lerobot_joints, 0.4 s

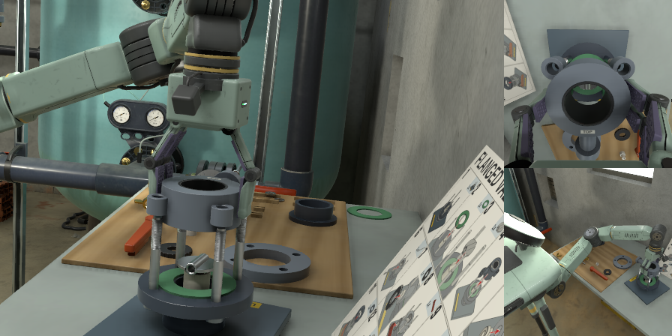R joints -8 112 82 75 70 103 30, 706 -305 169, 0 0 -100, -98 18 0, 92. Torso joints 583. Base. Camera 836 -1078 376, -9 97 -20, 99 11 8
{"j1.pos": -8.2, "j2.pos": 112.0, "j3.pos": 81.7, "j4.pos": 74.8, "j5.pos": 70.2, "j6.pos": 103.0, "j7.pos": 29.8, "grip.pos": 77, "t1.pos": 583.3, "forward.pos": 0.0, "left.pos": 0.0, "turn_left.pos": 0.0}

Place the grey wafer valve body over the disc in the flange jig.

{"j1.pos": -10.0, "j2.pos": 107.5, "j3.pos": 84.7, "j4.pos": 80.8, "j5.pos": 73.3, "j6.pos": 97.7, "j7.pos": 27.6, "grip.pos": 71, "t1.pos": 583.5, "forward.pos": 0.0, "left.pos": 0.0, "turn_left.pos": 0.0}
